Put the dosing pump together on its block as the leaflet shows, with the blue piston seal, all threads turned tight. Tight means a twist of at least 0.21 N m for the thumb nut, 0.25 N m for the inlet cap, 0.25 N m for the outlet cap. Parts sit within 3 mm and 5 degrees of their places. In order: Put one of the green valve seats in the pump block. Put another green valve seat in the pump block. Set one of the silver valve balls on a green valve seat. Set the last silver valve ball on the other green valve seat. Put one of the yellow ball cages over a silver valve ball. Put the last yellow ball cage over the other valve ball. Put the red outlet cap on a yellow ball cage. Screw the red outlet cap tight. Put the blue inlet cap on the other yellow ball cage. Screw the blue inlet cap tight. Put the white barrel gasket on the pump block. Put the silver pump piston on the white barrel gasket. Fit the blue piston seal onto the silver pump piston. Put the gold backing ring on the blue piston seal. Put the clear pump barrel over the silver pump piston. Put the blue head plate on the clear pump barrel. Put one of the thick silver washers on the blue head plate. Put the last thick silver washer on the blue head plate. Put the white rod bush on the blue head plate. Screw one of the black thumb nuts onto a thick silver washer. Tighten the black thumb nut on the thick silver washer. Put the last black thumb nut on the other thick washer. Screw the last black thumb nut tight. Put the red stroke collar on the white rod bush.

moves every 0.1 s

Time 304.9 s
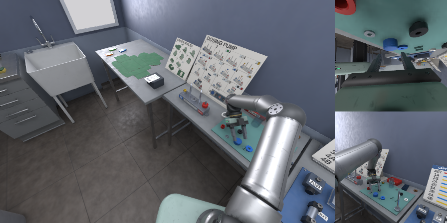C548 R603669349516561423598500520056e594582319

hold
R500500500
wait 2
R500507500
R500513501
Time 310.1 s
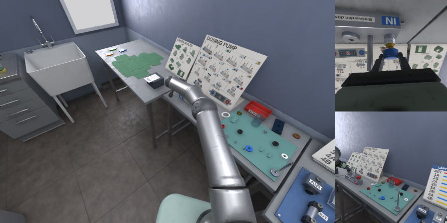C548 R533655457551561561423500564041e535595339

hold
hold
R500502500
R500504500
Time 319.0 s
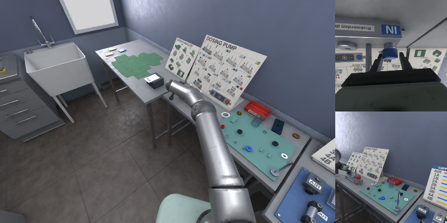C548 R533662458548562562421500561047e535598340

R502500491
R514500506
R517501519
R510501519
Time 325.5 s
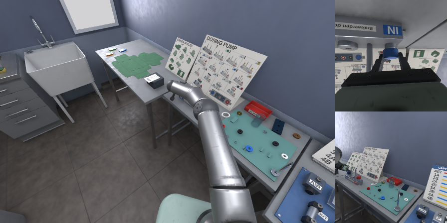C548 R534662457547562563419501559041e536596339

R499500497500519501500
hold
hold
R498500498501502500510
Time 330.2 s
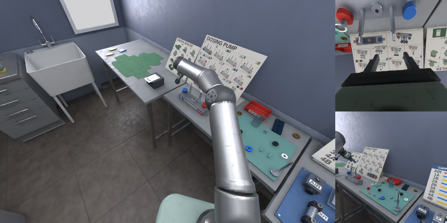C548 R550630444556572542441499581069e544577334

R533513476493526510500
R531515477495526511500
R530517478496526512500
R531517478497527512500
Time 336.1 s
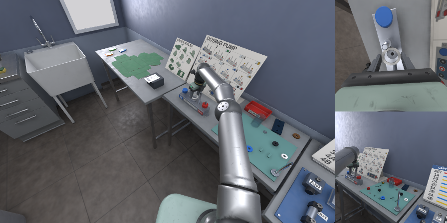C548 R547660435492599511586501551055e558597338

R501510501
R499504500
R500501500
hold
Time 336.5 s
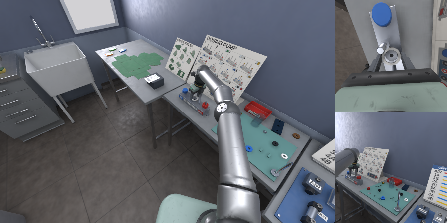C548 R548664435493599512586500551055e558599339

R500500500
hold
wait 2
R500502500
R500505500
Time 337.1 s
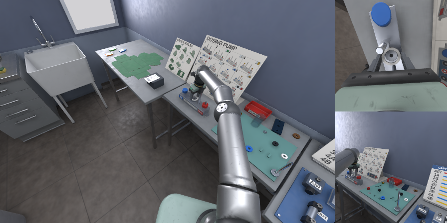C548 R548664435493599512586500551055e558599339

R500506500
R500505500
R500503500
R500503500
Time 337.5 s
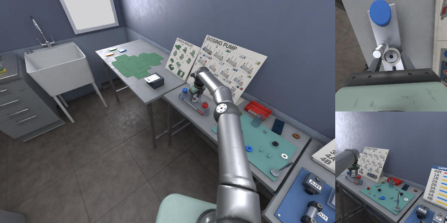C548 R548667435493599512586500551055e558600339

hold
hold
hold
R500503500
R500506500
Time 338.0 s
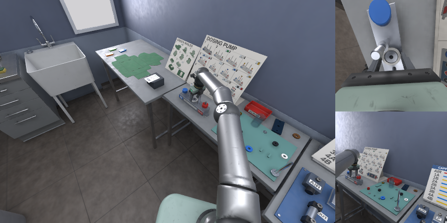C548 R548668435493599512586500551055e558601339

R500505500
R500503500500500500510
R500502500500500500507
hold
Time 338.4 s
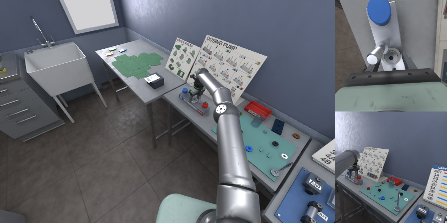C548 R548669435493599512586500551062e558601339

R500500500
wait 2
R500493500
R500485500
R500475500
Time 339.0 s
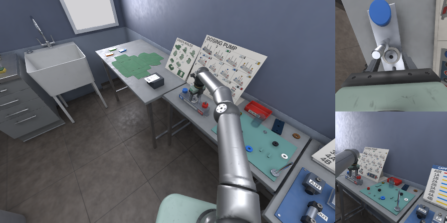C548 R548666435493599512586500551062e558600339

R501469499
R504468494
R509470488500501500500e524471487
R513475482501502500500
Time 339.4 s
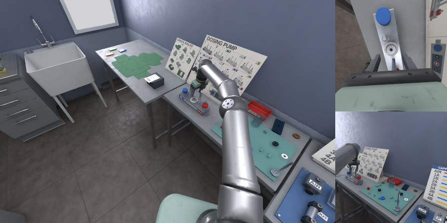C548 R550652433493599512586500551062e563590336

R516480477501502500500
R518483473500503501500
R521484470500504501500
R526484464501504501500
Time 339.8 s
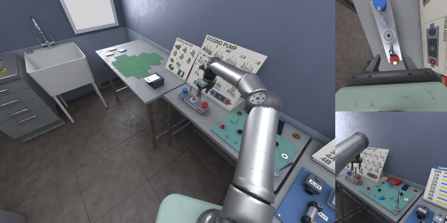C548 R557644421493599514588500547062e577574325

R529483458501505501500
R531484455501506501500
R531487455501506501464e527469456
R531488455501507501500e523472455
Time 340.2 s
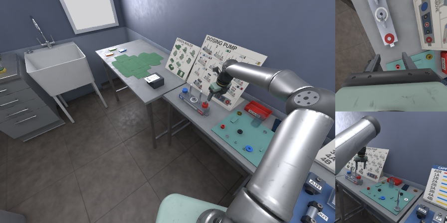C548 R571637402494598517592499539057e591557306

R532489454501507501500e518473455
R531490454501507501500e513474454
R531491454501507501500e509476454
R532492454501507501500e506479454
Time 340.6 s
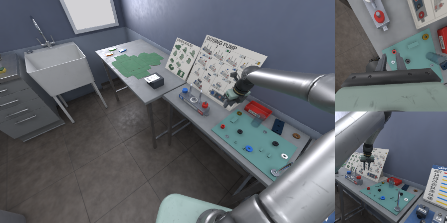C548 R583633384494598519596500529026e597545285

R532492454501507501500e503480455
R531493454501507500500e500482456
R531495454501508500500
R531496453501508501500
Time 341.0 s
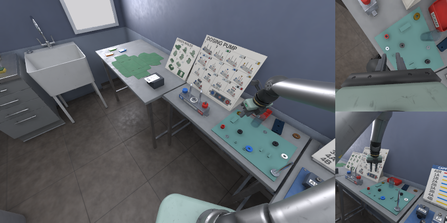C548 R599630360496597523599500517026e597537264

R532496453501507500500
R532497454501506500500
R531499454501506501500e495495461
R532501453501507500500e495497461
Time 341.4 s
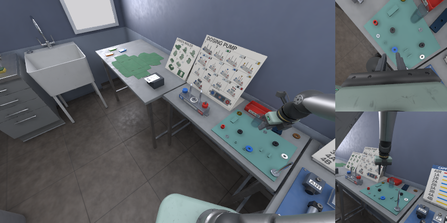C548 R613629339498597525600500506026e593532246

R532502452501507500500
R531504453501506500500
R531507454501505500500
R529513457501504500500
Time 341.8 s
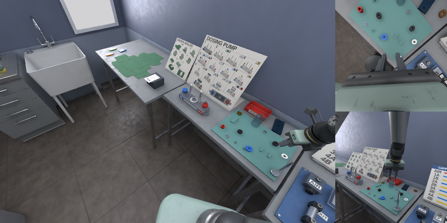C548 R627630318501596527600500497026e591532230

R526519462
R517522475500501500500
R507522489
R502514497
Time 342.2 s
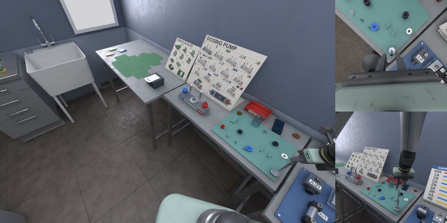C548 R635640306501596528600500495026e594536224

R501505499
hold
R500500500
hold
hold
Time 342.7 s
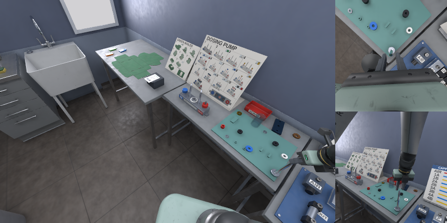C548 R635641306501596528600500495026e595536224

R500505501
R499510501
R500514500
R500516500e510506503
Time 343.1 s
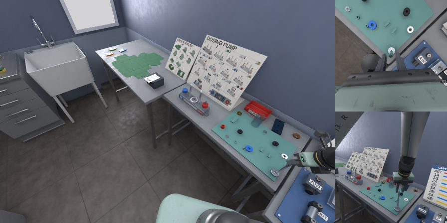C548 R635646306501596528600500494026e597537225

R500514500e508506502
R500509500e505504502
R499504500e502501502
R500503500e501500501
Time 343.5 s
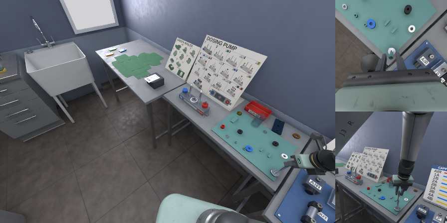C548 R635649306501596528600500495026e599539226

Re501501501
hold
R500500500500500500482
hold
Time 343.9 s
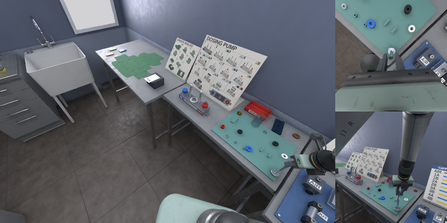C548 R635650306501596528600500495011e600539226

hold
hold
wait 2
R500493500
R498485502
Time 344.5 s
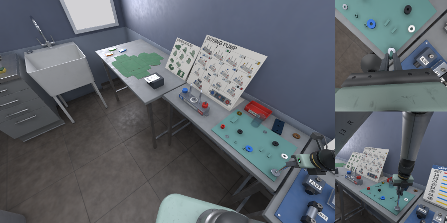C548 R635648306501596528600500494011e599539226

R490480511
R481478522
R472479532
R466482538e488488525
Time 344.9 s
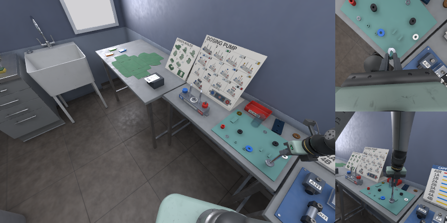C548 R627640315501596528600500495011e593534231

R465485541e491490528
R465487542e491492530
R464488542e491493530
R463489542e492495531
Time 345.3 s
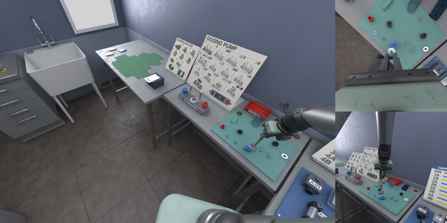C548 R611634334501596527600500494011e589530244

R464489542e492497531
R465490542
R464491542
R464491543500499500500
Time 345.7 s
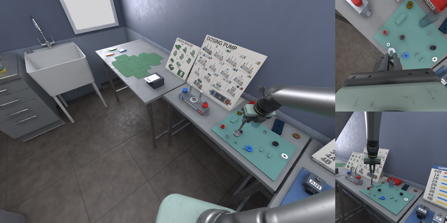C548 R593629355501596527600500495011e586529258

R464492543
R465493543
R465493542e498509535
R464493543e497512536
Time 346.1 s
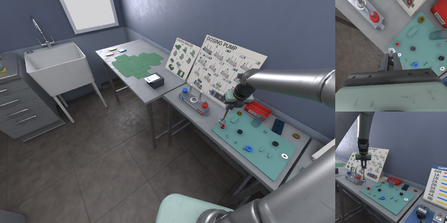C548 R579627372501596527600500495011e584532274

R464494544e494513538
R464495544e492515539
R465496543
R466497544501499500500
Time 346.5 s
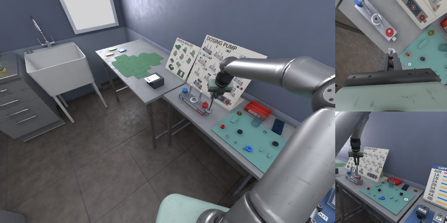C548 R561625394501596527600500495011e580539292

R466497545
R467499545
R467501545
R469504545
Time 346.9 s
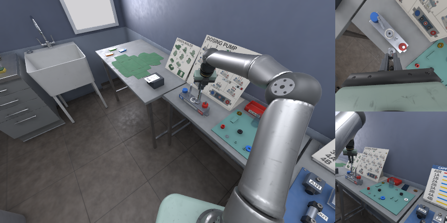C548 R547625415501596527600500496011e572550311

R474509543e478536538
R482513540
R501515532
R516514524
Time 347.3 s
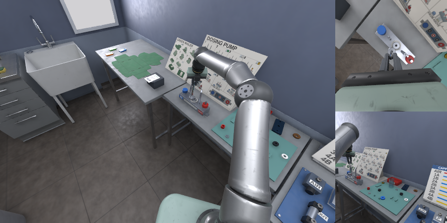C548 R541630429501596527600500496011e563565326

R520512517
R515511512
R508507506
hold
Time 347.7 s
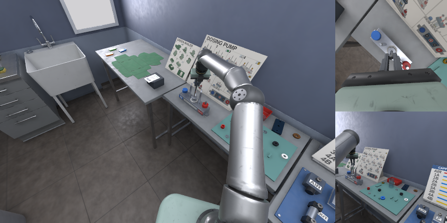C548 R548635435501596527600500496011e563573330

hold
hold
hold
R501502500
R501505500
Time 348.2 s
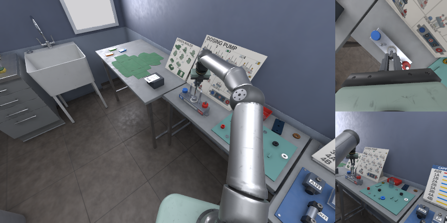C548 R548636435501596528600500496011e563573330

R500505500
R500504500
hold
hold
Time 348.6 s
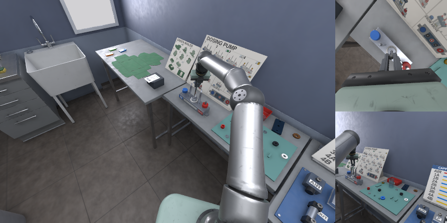C548 R548637435501596528600500496011e563574330

R500501500500500500510
R500501500500500500507
hold
hold
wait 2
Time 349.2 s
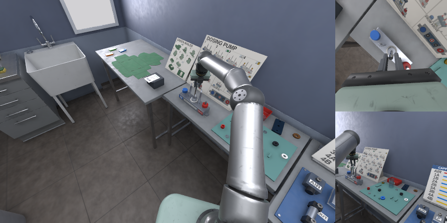C548 R548638435501596528600500496018e563574330

R500494500
R500487500
R499481500
R501479498
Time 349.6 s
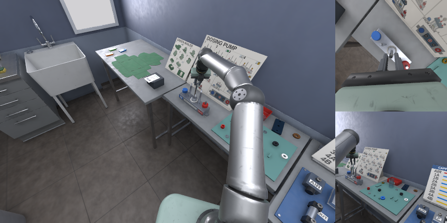C548 R548634435501596528600500496018e562572330

R507484492500499500500
R513491483501498500500
R519499474502496500500e532474475
R523503468502493500535
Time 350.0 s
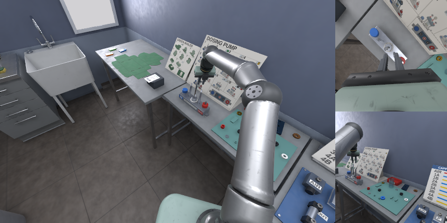C548 R553628428500596529600500500018e570563322

R527508463503491500500
R528511460504489500500
R529513458504488501500
R530514458504487501500e538489460
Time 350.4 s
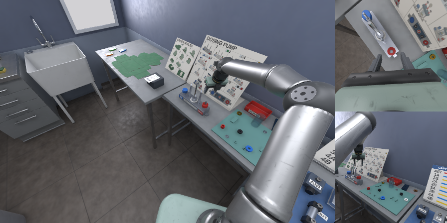C548 R566633411495594535599500516053e586553305

R529515459504487502500
R529516458504487502500
R529516459504486502500
R529517459504486502500
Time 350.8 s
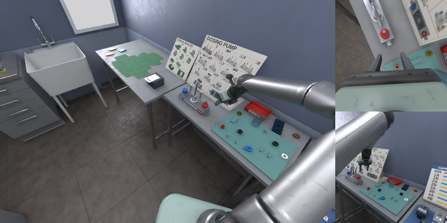C548 R579640392485591539593500536053e602552287

R529518460505486502500
R528518460505486503500e540526456
R529519460504486503500e540533455
R530520460503486503500
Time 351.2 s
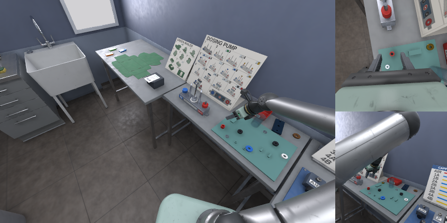C548 R591648374473587541583500555053e619562267

R528520460503487503500
R528521460503487503500
R528522460503488503500
R528524461503489503500
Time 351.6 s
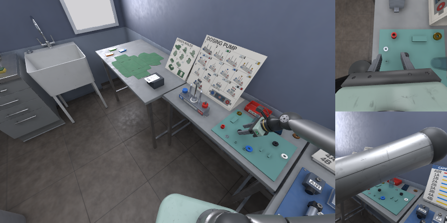C548 R603656358463584539572500569053e630578247

R527526464502490503500
R524527468502492502500e508536471
R515525478501496501500
R508520489
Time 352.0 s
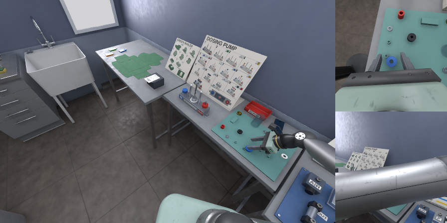C548 R614669342454581537563500578053e633593235

R503513496
R501505499
hold
hold
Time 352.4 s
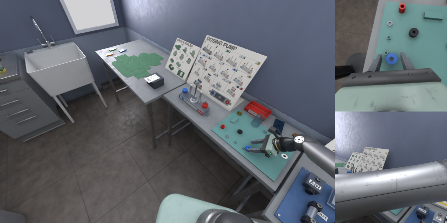C548 R615672341454581537563500578053e634595234

R500500500
hold
R500501500
R500505500
R500510500
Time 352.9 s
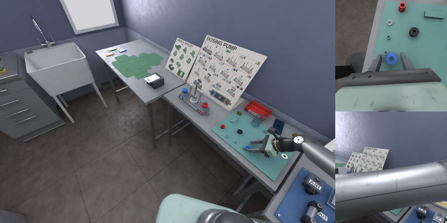C548 R615674341454581537563500578053e634595235

R500511500
R500509500
R500506500
R500504500
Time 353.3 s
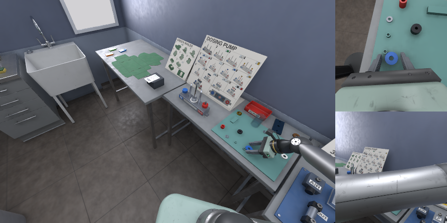C548 R615677341454581537563500578053e634597235

hold
hold
R500500500500500500480
hold
